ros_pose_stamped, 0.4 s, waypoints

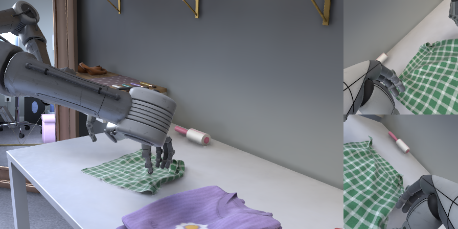R 640 -132 84, 0 0 -100, 92 40 0, 38, tips 14 24 135, 25 77 135, 6 78 135, -11 78 132. L 607 164 108, 7 -1 -100, -97 23 -7, 48, tips 13 -19 134, 25 -82 135, 6 -83 135, -12 -83 131. Base. Camera -36 -1208 588, 55 80 -26, 82 -57 0
right_pose: {position: {x: 0.6396, y: -0.1323, z: 0.0835}, orientation: {x: 0.549, y: 0.836, z: 0.000, w: 0.002}}
right_gripper: {position: 0.0379}
right_thumb: {thumb_x: 0.0141, thumb_y: 0.0236, thumb_z: 0.1346}
right_index: {index_x: 0.0245, index_y: 0.0774, index_z: 0.1355}
right_middle: {middle_x: 0.0062, middle_y: 0.0779, middle_z: 0.1353}
right_ring: {ring_x: -0.0114, ring_y: 0.0780, ring_z: 0.1316}
left_pose: {position: {x: 0.6069, y: 0.1645, z: 0.1085}, orientation: {x: -0.620, y: 0.784, z: -0.025, w: 0.024}}
left_gripper: {position: 0.0478}
left_thumb: {thumb_x: 0.0133, thumb_y: -0.0187, thumb_z: 0.1343}
left_index: {index_x: 0.0252, index_y: -0.0825, index_z: 0.1352}
left_middle: {middle_x: 0.0062, middle_y: -0.0829, middle_z: 0.1353}
left_ring: {ring_x: -0.0115, ring_y: -0.0833, ring_z: 0.1312}
base: {forward: 0.0000, left: 0.0000, turn_left: 0.000}

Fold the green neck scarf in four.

right_pose: {position: {x: 0.6395, y: -0.1326, z: 0.0832}, orientation: {x: 0.549, y: 0.836, z: 0.000, w: 0.002}}
right_gripper: {position: 0.0381}
right_thumb: {thumb_x: 0.0145, thumb_y: 0.0235, thumb_z: 0.1347}
right_index: {index_x: 0.0245, index_y: 0.0772, index_z: 0.1355}
left_pose: {position: {x: 0.5474, y: 0.1242, z: 0.0790}, orientation: {x: -0.740, y: 0.673, z: -0.004, w: -0.001}}
left_thumb: {thumb_x: 0.0131, thumb_y: -0.0185, thumb_z: 0.1343}
left_index: {index_x: 0.0251, index_y: -0.0819, index_z: 0.1352}
left_middle: {middle_x: 0.0062, middle_y: -0.0823, middle_z: 0.1353}
left_ring: {ring_x: -0.0115, ring_y: -0.0826, ring_z: 0.1311}
